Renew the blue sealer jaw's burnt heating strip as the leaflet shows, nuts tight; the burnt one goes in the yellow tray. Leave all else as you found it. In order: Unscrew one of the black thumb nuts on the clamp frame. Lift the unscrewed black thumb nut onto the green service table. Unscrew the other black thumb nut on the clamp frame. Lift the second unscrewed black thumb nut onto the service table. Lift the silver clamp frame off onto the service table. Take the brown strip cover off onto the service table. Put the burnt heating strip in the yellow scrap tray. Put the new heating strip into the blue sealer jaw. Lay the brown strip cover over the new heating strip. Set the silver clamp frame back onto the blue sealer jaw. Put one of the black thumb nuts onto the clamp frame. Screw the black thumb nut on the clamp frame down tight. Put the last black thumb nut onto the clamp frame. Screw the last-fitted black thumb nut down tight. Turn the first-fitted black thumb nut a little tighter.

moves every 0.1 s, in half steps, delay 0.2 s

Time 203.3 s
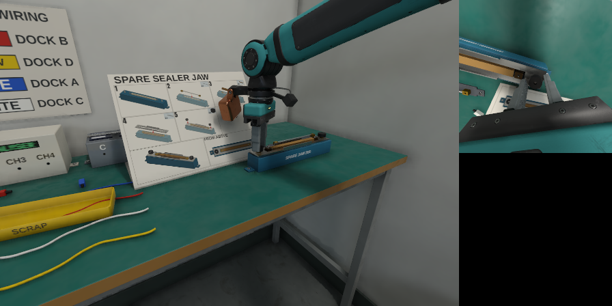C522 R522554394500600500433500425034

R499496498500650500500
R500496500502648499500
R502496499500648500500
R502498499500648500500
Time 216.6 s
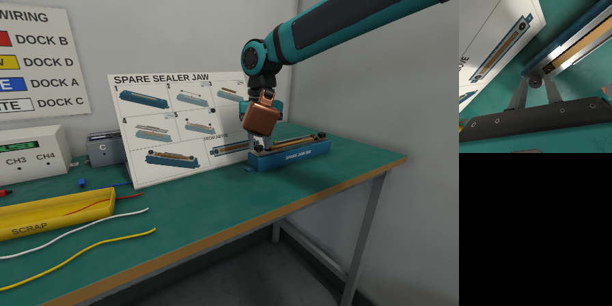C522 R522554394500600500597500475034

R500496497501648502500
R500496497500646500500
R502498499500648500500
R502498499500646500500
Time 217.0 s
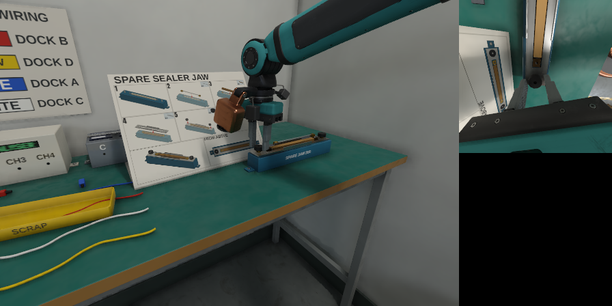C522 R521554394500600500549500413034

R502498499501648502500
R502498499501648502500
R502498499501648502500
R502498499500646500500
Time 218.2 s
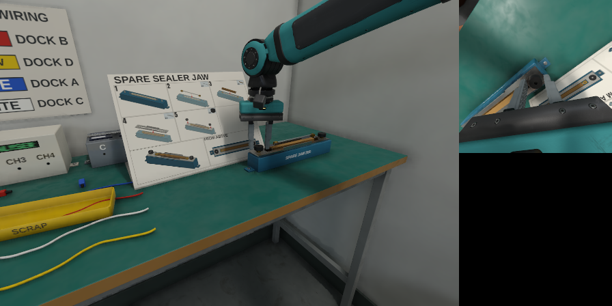C522 R522554394500600500400500504034

hold
R500498500
R500498500500498500466
R502498499500492500500
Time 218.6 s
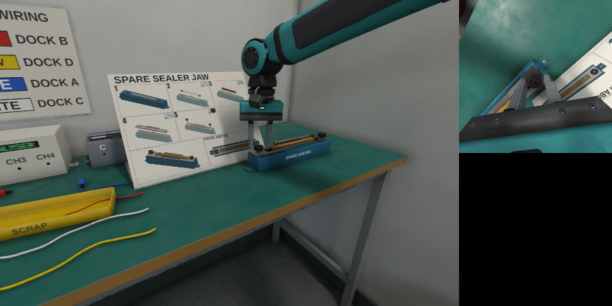C522 R522554394500600500400500507034

R502498499500478500500
R502498499500442500500
R502498499500402500500
R502498499500372500500
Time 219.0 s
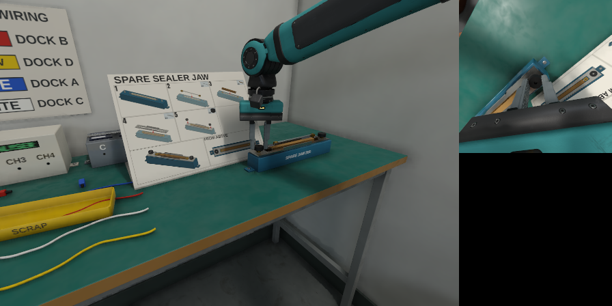C522 R522554394500600500400500497026

R502498499500358500500
R502498499500356500500
R502498499500354500500
R502498499500354500500
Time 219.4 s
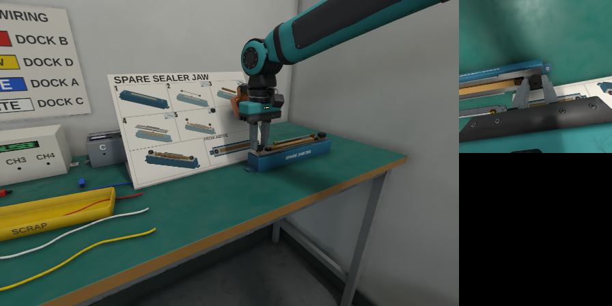C522 R522554394500600500427500432026

R500498497500352500500
R500498497500352500500
R500498497500352500500
R500498497500352500500
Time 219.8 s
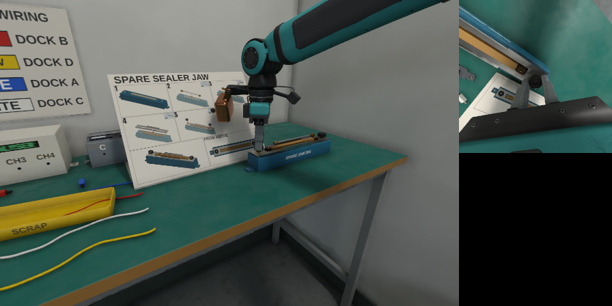C522 R522554394500600500498500400026

R500498497500354500500
R500498497500354500500
R500498497500354500500
R500498497499352498500
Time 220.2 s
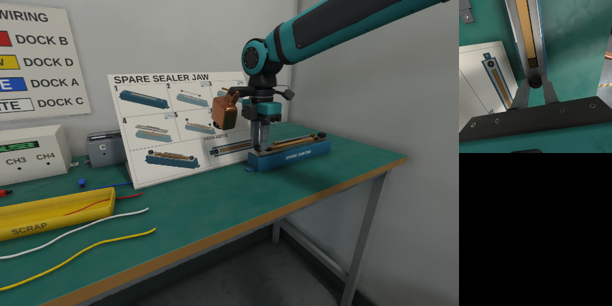C522 R522554394500600500570500428026

R500498497499352498500
R500498497499352498500
R500498497500360500500
R500498497500398500500
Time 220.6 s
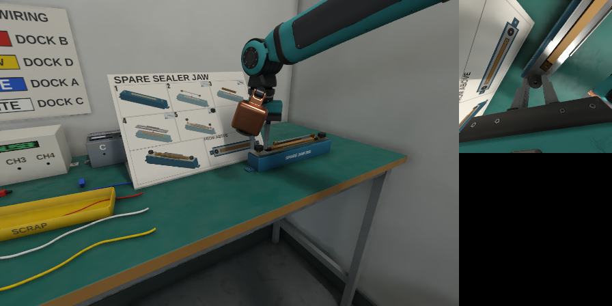C522 R522554394500600500600500500026

R503498498500440500500
hold
hold
hold
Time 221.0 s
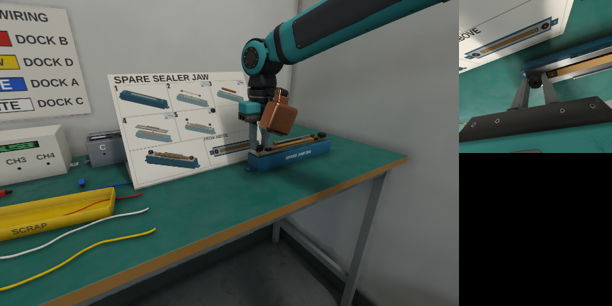C522 R522554394500600501590500544026

R500498497
R500494497
R500478497499502498500
R502460496499508498500
R507448487500536500500
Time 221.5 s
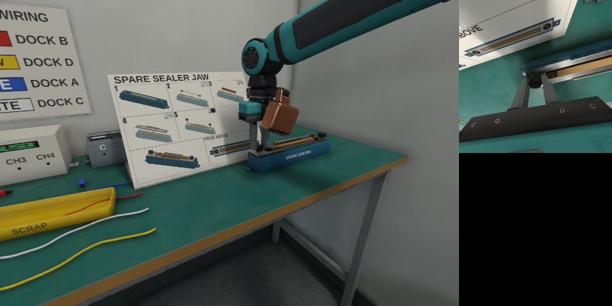C522 R521553394500600501589500545026

R513448474500572500500
R520468461500604500500
R525490452500624500500
R524512450498634501500
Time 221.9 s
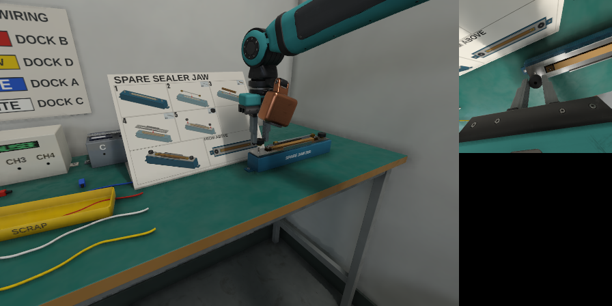C522 R523546391500600500599500517026

R523524451501638502500
R521534455501640502500
R519540459500640500500
R518546465500640500500
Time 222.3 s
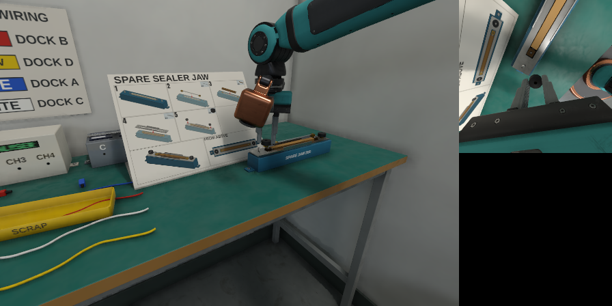C522 R526548384500600500589500455026

R516552469501640502500
R513558477501638502500
R511564481501630502500
R507560489500602500500
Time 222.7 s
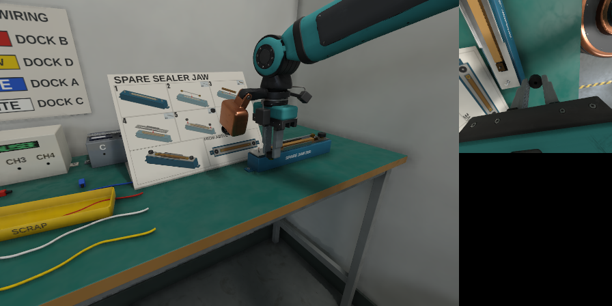C522 R528556379501600500534500406026

R505552493500568500500
R502534496
R502518496501514502516
hold
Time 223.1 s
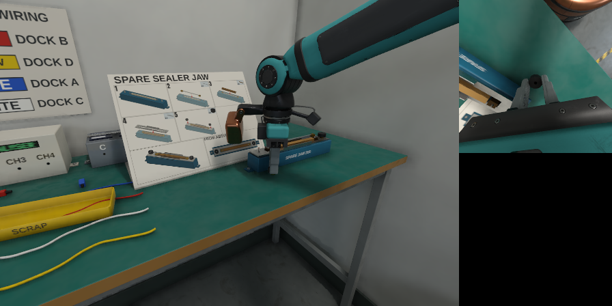C522 R529565378500600500480500402026

R502500499
hold
hold
hold
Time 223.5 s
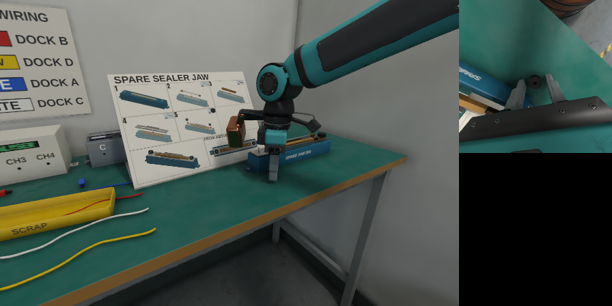C522 R529567377500600500477500403042

R504476502500514500500
R509454505500532500500
R525434521500570500500
R543430538500604500500
R556438555500630500500
